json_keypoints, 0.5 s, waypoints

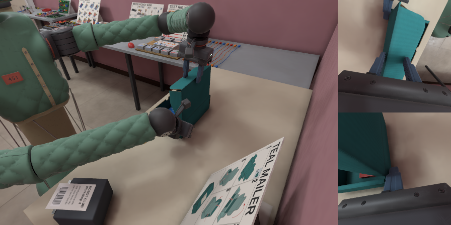R 818 340 51, -12 71 -70, 99 17 0, 0. L 770 425 224, -12 -2 -99, -98 -17 12, 45. Base. Camera 1189 -94 586, -57 53 -62, 71 70 -6
{"right": {"points": [832.8, 255.0, 134.3, 808.6, 338.3, 50.8, 828.3, 341.6, 50.8]}, "left": {"points": [784.9, 427.8, 343.5, 738.6, 419.7, 228.5, 801.8, 430.4, 220.5]}, "base": [0.0, 0.0, 0.000]}

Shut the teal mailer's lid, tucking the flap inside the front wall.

{"right": {"points": [832.7, 255.7, 135.8, 808.5, 338.9, 52.3, 828.2, 342.3, 52.3]}, "left": {"points": [751.6, 424.0, 320.0, 707.3, 415.8, 204.6, 767.7, 426.0, 197.2]}}
